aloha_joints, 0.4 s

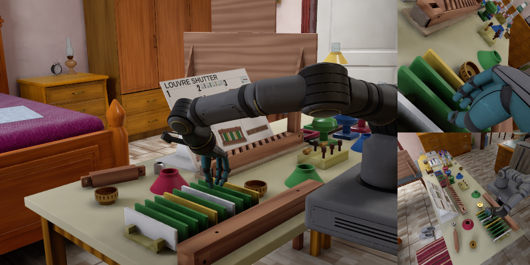R joints -85 70 -72 88 32 81 106, 416 192 75, 0 0 -100, -7 -100 0, 13, tips 13 26 104, 20 52 106, 5 52 105. Torso joints 519. Base. Camera -262 1008 479, 64 -72 -25, -75 -66 -3
[-1.489, 1.223, -1.251, 1.535, 0.552, 1.422, 1.849, 0.17, 0.013, 0.026, 0.104, 0.020, 0.052, 0.106, 0.005, 0.052, 0.105, 0.519, 0.000, 0.000, 0.000]

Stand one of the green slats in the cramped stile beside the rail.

[-1.482, 1.237, -1.240, 1.527, 0.556, 1.417, 1.857, 0.16, 0.013, 0.027, 0.105, 0.020, 0.053, 0.106, 0.005, 0.052, 0.106, 0.519, 0.000, 0.000, 0.000]
